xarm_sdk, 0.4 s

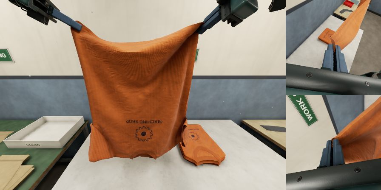R 508 -201 1559, 82 32 -48, -53 9 -84, 3. L 514 224 1565, 31 -82 -48, -94 -35 -1, 3. Base. Head 0 22. Camera 122 0 1470, 93 0 -37, 0 -100 0
right.set_servo_cartesian([508.0, -200.9, 1558.9, -119.5, 14.1, -76.5])
right.set_gripper_position(21)
left.set_servo_cartesian([514.4, 224.0, 1565.4, -178.5, -61.3, -71.1])
left.set_gripper_position(26)
base.move(0.0, 0.0, 0.0)
head.move(0.0, 22.0)

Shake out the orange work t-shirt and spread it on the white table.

right.set_servo_cartesian([509.1, -201.9, 1561.9, -118.9, 13.1, -76.9])
right.set_gripper_position(0)
left.set_servo_cartesian([515.1, 223.8, 1565.4, -179.2, -61.4, -70.3])
left.set_gripper_position(38)
base.move(-0.1, -0.1, 0.0)
head.move(0.0, 22.1)
